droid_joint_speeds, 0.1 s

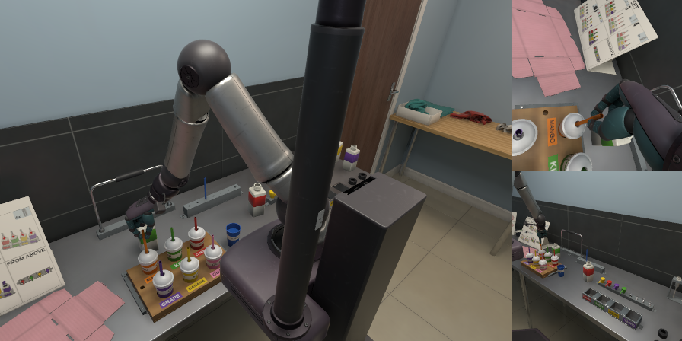R joints -34 39 -15 116 -74 -28 51, 453 236 181, -1 -1 -100, 57 82 -2, 0, tips 16 37 125, 16 55 125, 7 45 63, -10 43 56, -22 42 51. Torso joints 816. Base. Camera -253 426 828, 64 -57 -52, -64 -77 5

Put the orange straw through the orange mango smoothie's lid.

[-0.02, 0.22, -0.01, -0.04, 0.31, -0.09, -0.29, 1.00, 0.000, 0.000, 0.000, 0.000, 0.000, 0.000, 0.000, 0.000, 0.000, 0.000, 0.000, 0.000, 0.000, 0.000, 0.000, 0.000, 0.000, 0.000, 0.00]
